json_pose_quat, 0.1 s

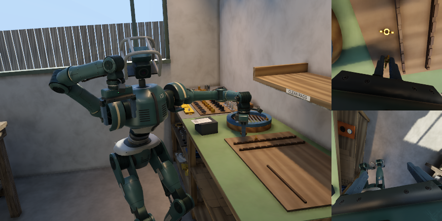R 383 -323 315, 0 0 -100, 0 -100 0, 110. L 406 403 48, 1 -1 -100, 58 -81 1, 15. Base. Camera 1287 -749 623, -78 56 -28, 59 80 -7
{"right": {"position": [0.383, -0.323, 0.315], "rotation": [0.000, -1.000, 0.000, 0.000], "gripper": 0.110}, "left": {"position": [0.406, 0.403, 0.048], "rotation": [0.004, 0.952, 0.305, 0.003], "gripper": 0.015}, "base": [0.000, 0.000, 0.000]}

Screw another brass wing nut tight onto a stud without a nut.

{"left": {"position": [0.357, 0.431, 0.062], "rotation": [0.006, 0.904, 0.428, 0.001], "gripper": 0.000}}
